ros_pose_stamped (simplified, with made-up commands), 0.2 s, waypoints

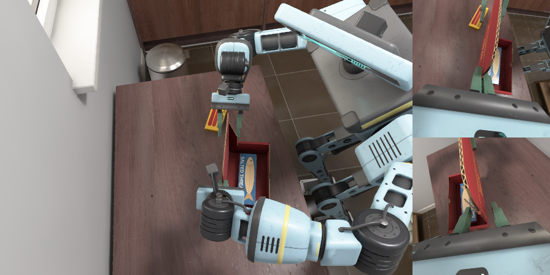R 532 53 148, 18 70 -69, 97 -24 1, 44. L 580 228 166, -17 -70 -69, -97 24 -1, 2. Base. Camera 631 621 974, -3 -56 -82, -99 14 -6
right_pose: {position: {x: 0.5324, y: 0.0525, z: 0.1475}, orientation: {x: -0.722, y: -0.568, z: -0.314, w: 0.239}}
right_gripper: {position: 0.0437}
left_pose: {position: {x: 0.5801, y: 0.2280, z: 0.1655}, orientation: {x: 0.566, y: -0.726, z: 0.243, w: 0.307}}
left_gripper: {position: 0.0020}
base: {forward: 0.0000, left: 0.0000, turn_left: 0.000}

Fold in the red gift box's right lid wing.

right_pose: {position: {x: 0.5335, y: 0.0527, z: 0.1481}, orientation: {x: -0.722, y: -0.567, z: -0.316, w: 0.239}}
right_gripper: {position: 0.0436}
left_pose: {position: {x: 0.5801, y: 0.2269, z: 0.1655}, orientation: {x: 0.567, y: -0.725, z: 0.245, w: 0.305}}
left_gripper: {position: 0.0000}
